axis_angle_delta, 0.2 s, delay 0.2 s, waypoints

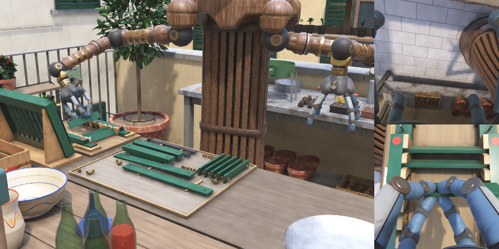R 389 -645 114, 10 62 -77, 56 -68 -48, 13, tips 0 -16 178, 15 -1 178, -1 16 178, -16 1 178. L 395 548 244, 0 0 -100, 63 -77 0, 195, tips 0 110 179, 110 0 179, 0 -110 179, -110 0 179. Base. Camera 2086 582 728, -89 -35 -31, -37 93 1

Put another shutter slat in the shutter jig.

right position: -0.3 -0.8 -1.6; rotation: 0.47 0.81 0.35 0.3; gripper: 0.0; thumb: -0.1 0.5 -0.3; index: -0.6 0.5 -0.4; middle: 0.6 -0.7 -0.4; ring: 0.7 -0.7 -0.4
left rotation: -0.66 -0.04 -0.75 0.7
base: 0.0 0.0 0.0
